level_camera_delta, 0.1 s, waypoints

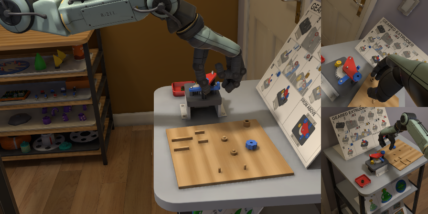R 114 363 815, 0 100 0, 97 0 24, 34, tips 19 29 148, 30 83 150, 8 83 150, -13 49 79. Camera 483, -3 45 89, 100 7 0

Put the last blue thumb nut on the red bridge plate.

R523526456500467500501t500500500i500501500m501500500r500500500
